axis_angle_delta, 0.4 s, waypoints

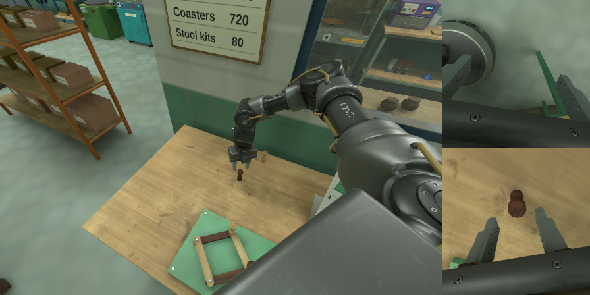R 513 -387 99, 0 0 -100, -32 -95 0, 47. L 331 450 163, 0 0 -100, 99 13 0, 110. Base. Camera 119 -42 765, 59 -36 -72, -52 -85 0

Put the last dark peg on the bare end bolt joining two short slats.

right position: 0.1 -0.2 -4.3; rotation: 0.84 -0.54 -0.05 0.5
left position: 0.0 0.0 0.0
base: 0.0 0.0 0.0
